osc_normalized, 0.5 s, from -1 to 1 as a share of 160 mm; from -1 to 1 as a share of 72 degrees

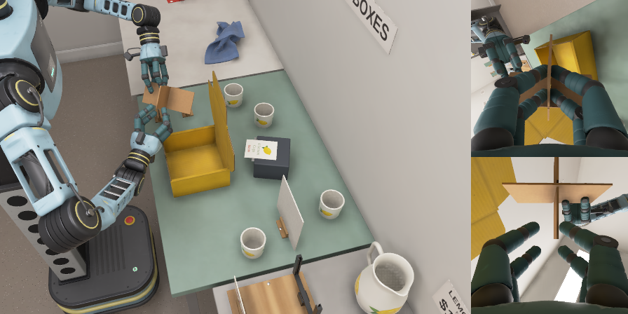R 361 -61 236, 51 82 26, -85 52 0, 23, tips 19 -20 131, 19 20 131, -19 20 131, -19 -20 131. L 373 58 228, -4 -75 -67, 36 61 -70, 0, tips 19 6 130, 19 -6 131, -19 -7 131, -19 6 131. Base. Camera 365 -962 1107, 15 61 -78, 97 -25 0

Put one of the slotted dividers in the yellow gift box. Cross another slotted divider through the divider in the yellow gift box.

[0.477, -0.666, 0.059, 0.016, 0.061, -0.455, 0.58, 0.000, 0.000, 0.000, 0.000, 0.000, 0.000, 0.000, 0.000, 0.000, 0.000, 0.000, 0.000, 0.051, -0.123, -0.073, 0.042, -0.085, -0.118, 1.00, 0.000, 0.000, 0.000, 0.000, 0.000, 0.000, 0.000, 0.000, 0.000, 0.000, 0.000, 0.000, 0.000, 0.000, 0.000]
